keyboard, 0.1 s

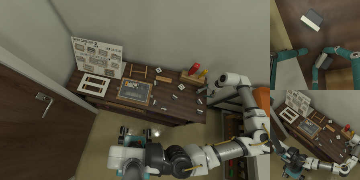R 567 937 333, -3 100 4, -52 -5 85, 47, tips 0 -27 199, 27 16 201, -27 16 201. Base. Camera 953, -1 93 36, 100 1 0

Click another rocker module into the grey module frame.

> x15 index -1 -1 -1
